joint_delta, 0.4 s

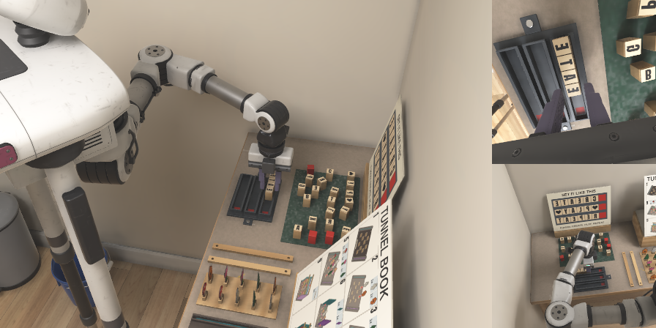R joints -46 96 93 123 87 84 64, 630 -110 57, 0 0 -100, 63 -78 0, 29. Torso joints 621. Base. Camera -41 -838 966, 48 59 -65, 78 -63 0

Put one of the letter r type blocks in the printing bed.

R571502488374482518395500 B500500500
